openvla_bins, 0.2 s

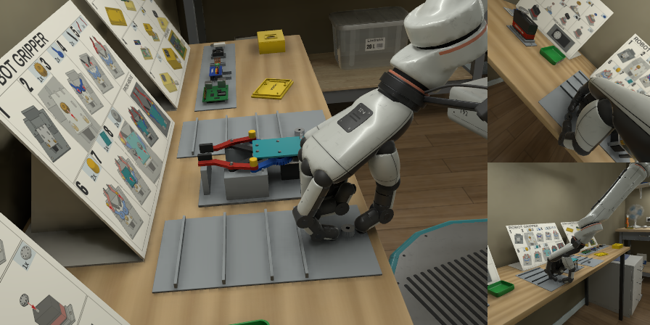R 139 98 715, 6 87 49, -96 19 -22, 10, tips 24 44 155, 25 89 157, 9 62 105, -14 57 94, -30 56 85. Camera 1255, -9 -86 -50

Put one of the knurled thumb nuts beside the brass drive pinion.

128 128 128 128 128 128 6 128 130 128 128 125 128 128 128 128 128 128 128 128 128 128
